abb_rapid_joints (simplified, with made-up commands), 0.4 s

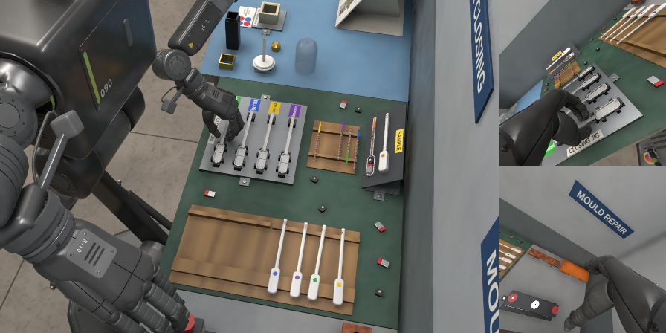R joints 41 111 -10 125 104 -74 31, 310 -383 494, 0 0 -100, 100 0 0, 96, tips 15 -12 123, 21 106 124, 4 106 125, -13 107 122, -28 104 102. L joints 33 61 -123 134 -32 -87 122, 146 236 25, 5 0 -100, -98 -17 -5, 15, tips 15 -32 124, 24 -62 125, 6 -62 125, -10 -40 62, -22 -40 57. Torso joints 380. Base. Camera 532 -590 1102, -22 56 -80, 93 36 0
T_ROB_R: MoveAbsJ [40.6,111.0,-9.6,125.3,104.5,-73.5,30.8], v10, fine, tool0;
T_ROB_R: g_MoveTo 96.0;
T_ROB_R: Set_thumb [14.9,-12.0,123.1];
T_ROB_R: Set_index [21.1,105.6,124.2];
T_ROB_R: Set_middle [3.9,106.3,125.3];
T_ROB_R: Set_ring [-12.5,106.7,121.6];
T_ROB_R: Set_little [-28.2,104.4,102.2];
T_ROB_L: MoveAbsJ [33.3,60.6,-123.0,134.0,-32.3,-87.0,122.1], v10, fine, tool0;
T_ROB_L: g_MoveTo 14.6;
T_ROB_L: Set_thumb [14.7,-32.0,124.2];
T_ROB_L: Set_index [23.9,-61.6,124.9];
T_ROB_L: Set_middle [6.3,-61.6,125.2];
T_ROB_L: Set_ring [-9.7,-40.1,61.7];
T_ROB_L: Set_little [-21.8,-39.9,56.7];
Set_torso [380.5];
Set_base [0.0,0.0,0.0];

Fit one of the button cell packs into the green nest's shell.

T_ROB_L: MoveAbsJ [33.7,62.2,-122.7,137.3,-32.3,-88.1,120.3], v40, fine, tool0;
T_ROB_L: g_MoveTo 15.2;
T_ROB_L: Set_thumb [14.4,-31.2,124.6];
T_ROB_L: Set_index [24.0,-61.7,124.8];
T_ROB_L: Set_middle [6.3,-61.9,125.2];
T_ROB_L: Set_ring [-9.7,-39.4,64.5];
T_ROB_L: Set_little [-20.7,-39.6,58.9];
Set_base [-0.1,0.0,0.0];
